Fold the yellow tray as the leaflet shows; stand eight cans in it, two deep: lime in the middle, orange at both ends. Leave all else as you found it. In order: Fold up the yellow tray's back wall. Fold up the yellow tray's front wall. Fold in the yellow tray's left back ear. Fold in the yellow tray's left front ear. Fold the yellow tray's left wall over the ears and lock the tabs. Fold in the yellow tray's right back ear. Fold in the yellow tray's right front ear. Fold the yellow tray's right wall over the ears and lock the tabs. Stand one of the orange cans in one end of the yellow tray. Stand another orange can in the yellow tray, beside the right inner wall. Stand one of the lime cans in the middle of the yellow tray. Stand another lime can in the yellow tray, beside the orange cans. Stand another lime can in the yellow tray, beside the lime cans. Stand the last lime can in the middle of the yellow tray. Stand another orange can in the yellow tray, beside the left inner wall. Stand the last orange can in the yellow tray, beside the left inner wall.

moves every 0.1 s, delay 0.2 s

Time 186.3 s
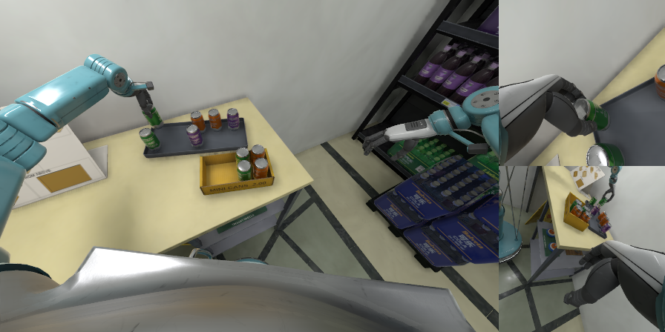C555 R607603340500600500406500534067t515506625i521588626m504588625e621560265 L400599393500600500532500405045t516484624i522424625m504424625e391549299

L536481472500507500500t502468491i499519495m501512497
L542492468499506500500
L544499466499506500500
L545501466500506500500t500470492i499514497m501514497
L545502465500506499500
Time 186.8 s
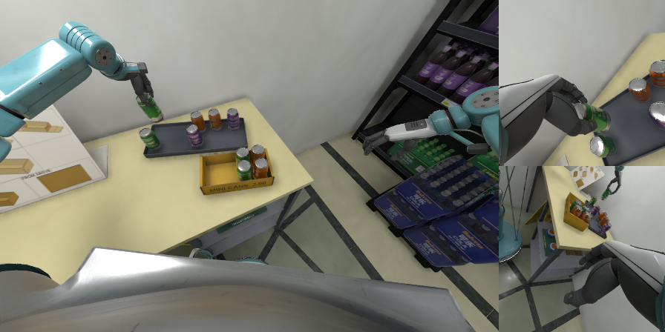C555 R607603340500600500406500534067t515506625i521588626m504588625e621560266 L413583383500600500521500402041t517482624i522430625m503423625e385544294

L545501465499506499500e500500500
L544501466499505500500e503500503
L545501466499505500500t501472492i498514496m502515495e506502506
L545501466499506500500t501473493i498513496
L545500466499506500500
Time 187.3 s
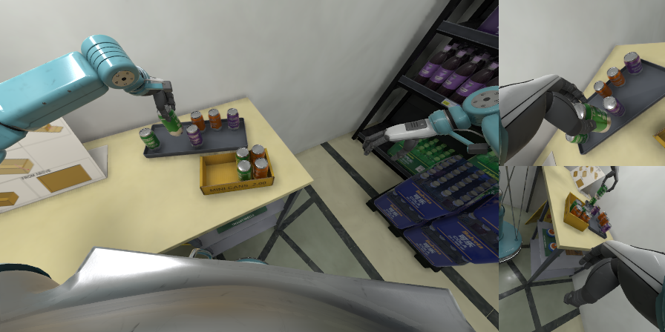C555 R607603340500600500406500534067t515506625i521588626m504588625e621560265 L436584365500600501510501401041t515481624i522429625m503422626e383545292

L544500466499506499500
L544500466500506499500
L544502466500506500500
L544505466500507500500t501471492e527507519
L541512468499506500500e527510517
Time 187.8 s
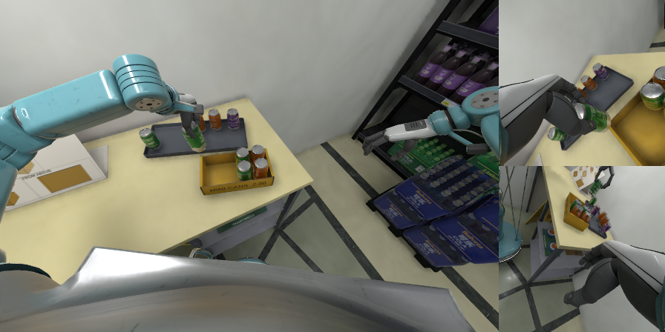C555 R607604340500600500406500534067t515506625i521588626m504588625e621560266 L460584347500600500500500400041t515482624i521429625m504423626e390549299

L535520473499505500500e526516512
L525526480e520517506
L514526489
L506520496
L501510499
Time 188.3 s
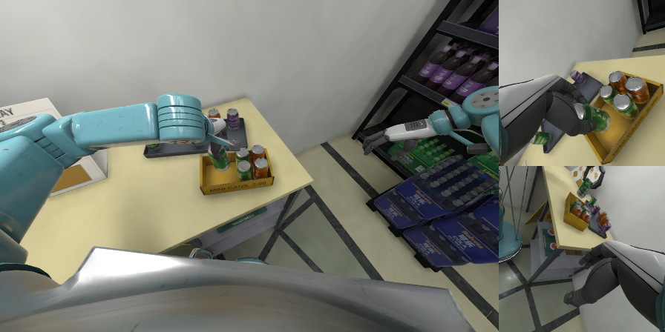C555 R607604340500600500406500534067t515506625i521588626m504588625e621560266 L479592332500600500491500400041t515482624i521429625m504423626e404556306

L500502500
hold
hold
L504506501500496500500
L507514501500491500500
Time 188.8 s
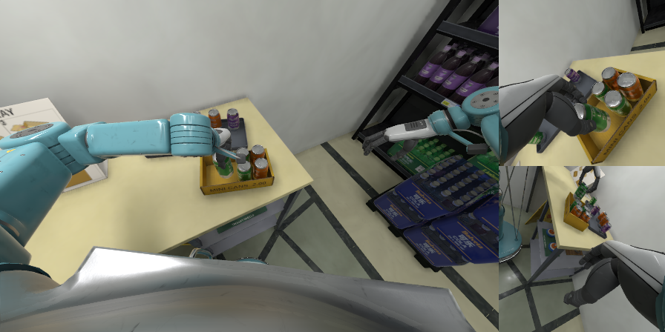C555 R607604340500600500406500534067t515506625i521588626m504588625e621560266 L480598331500600500491500400041t515482624i521429625m504423626e405559305

L507525500500488500500
L505532500500489500500
L503533499500493500500
L501529500e503511496
L500521500
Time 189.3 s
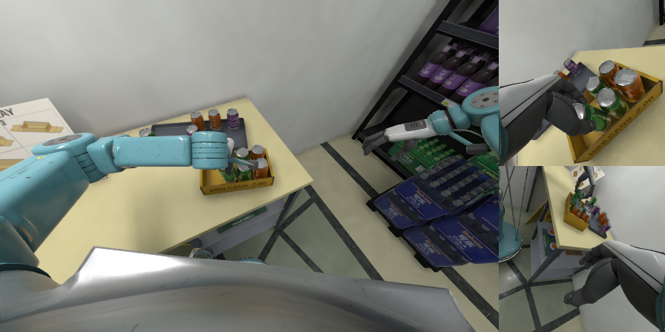C555 R607604340500600500406500534067t515506625i521588626m504588625e621560265 L483609331500600500506500400041t515482624i521429625m504423626e411565305

L499514500t501478495i500510498m500511497
Lt500492499i500503499m500504499
Lt500501500i500499500m500499500
L500502500t500501500i500498500m500499500
L500501500t500502500i500498500m500498500
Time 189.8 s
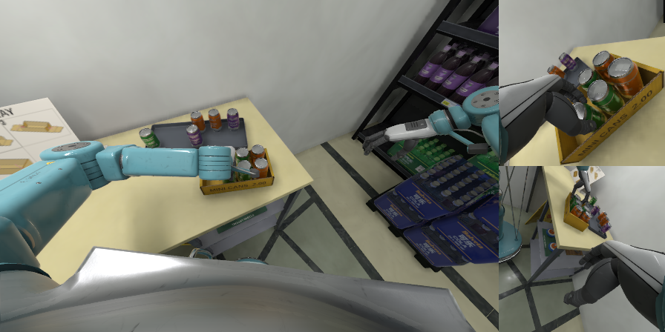C555 R607603340500600500406500534067t515506625i521588626m504588625e621560266 L483617332500600500507500400042t515482624i522429625m504422625e411569304

Lt500502500i500498500m500498500
Lt500506499i500494500m500494500
Lt500509500i500489501m500491500
Lt500507500m500494500
Lt500503500i500493500m500499500
L500497500
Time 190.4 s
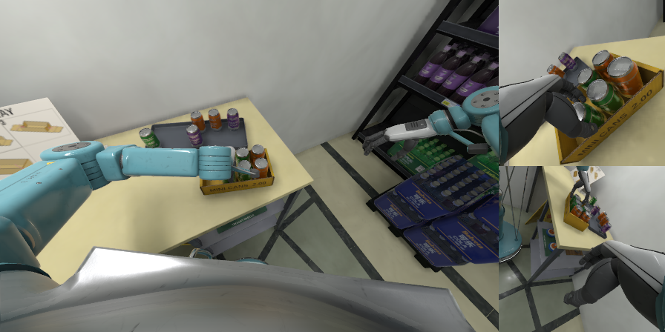C555 R607603340500600500406500534067t515506625i521588626m504588625e621560265 L483617331500600500507500400055t515489624i522422625m504416625e411569303

L500487500
L498474500t500502500i500497500m500498500
L494463503t500503500i500497500
L487461507500502500500e487477505
L472472514500507500500
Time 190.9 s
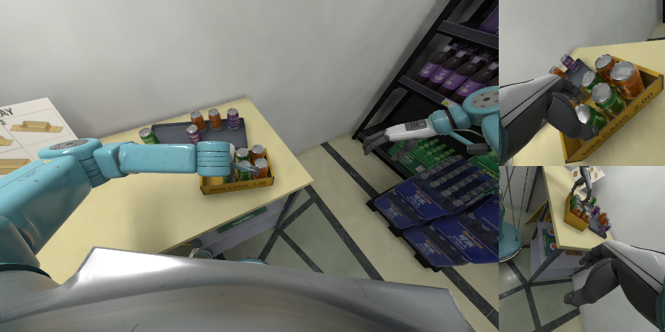C555 R607603340500600500406500534067t515506625i521588626m504588625e621560265 L483611331501600500507500400063t515492624i522415625m504414625e411567304

L458487521500511500500
L451496524500513500500
L450499524500513500500
L451500524500513500500
L451501525500512500500
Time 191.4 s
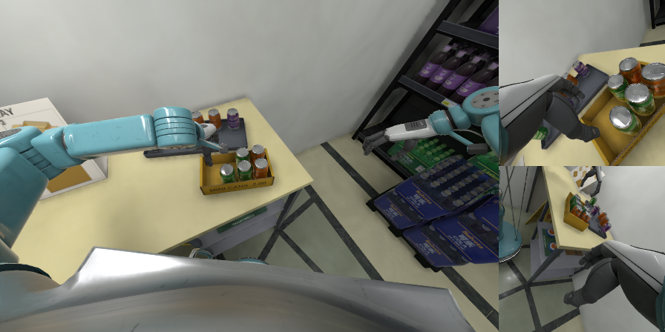C555 R607603340500600500406500534067t515506625i521588626m504588625e621560265 L467600339500600500494500400067t515494624i522412625m504412625e393556298

L450501525500512500500e473481472
L450500525501512500500e479482476
L451500525501513500500
L451501524500513500500
L450500525500512500500
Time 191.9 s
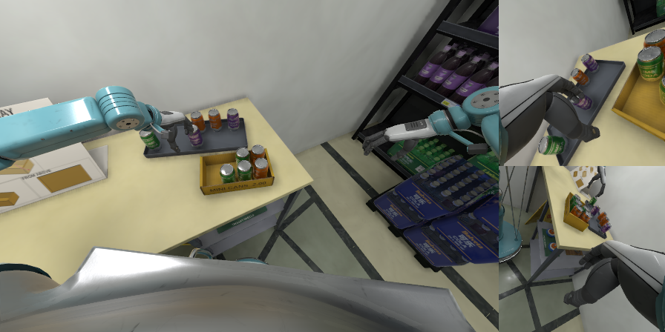C555 R607604340500600500406500534067t515506625i521588626m504588625e621560266 L441600352500600500471500404067t515494624i522412625m504412625e377547283

L450500525501512500500
L451501524501513501500
L451501524500513501500
L452504524500514501500
L457509522500513500500
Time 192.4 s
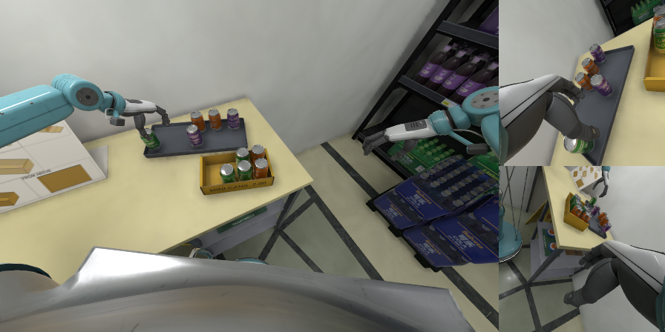C555 R607604340500600500406500534067t515506625i521588626m504588625e621560266 L415600365501600500451500413067t515494624i522412625m504412625e374544279

L470515515500508500500
L483518508
L493512503
L498505501501500501500
L500500500
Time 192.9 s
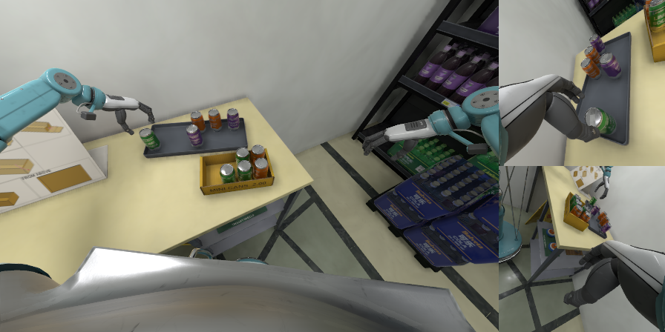C555 R607604340500600500406500534067t515506625i521588626m504588625e621560265 L396606374501600499437500423067t515494624i522412625m504412625e380549287

hold
hold
L500504500
L500511501
L500516501
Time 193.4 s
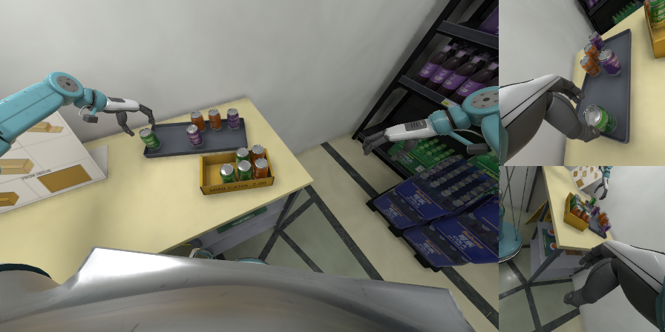C555 R607604340500600500406500534067t515506625i521588626m504588625e621560266 L396607375500600500437501423067t515494624i522412625m504412625e380549287

L500518501t500498500i499502500m500501500
L500517500t500492500i499508500m500506500
L500516500t500487500i500513500m500512500
L500511500t500487500i500513500m500512500
Lt500489500i500511500m500512500
